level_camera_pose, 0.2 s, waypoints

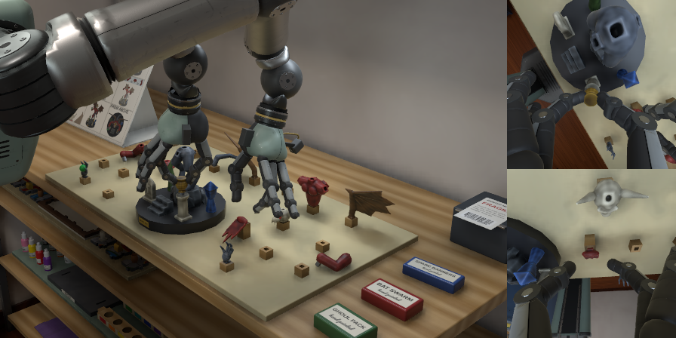R -10 549 1163, -26 94 -22, 66 1 -75, 41, tips 0 -30 145, 23 100 132, 0 29 146, -23 101 131. L -136 516 1191, -8 98 15, 98 5 20, 10, tips 0 14 144, 23 -77 145, 0 -13 146, -23 -78 145. Base. Camera 638, 0 39 92, 100 0 0
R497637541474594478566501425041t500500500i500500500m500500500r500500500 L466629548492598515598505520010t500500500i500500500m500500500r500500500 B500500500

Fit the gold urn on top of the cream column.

Ri500504496r500502498 L466630548492598515598505520000t500472483m500545468
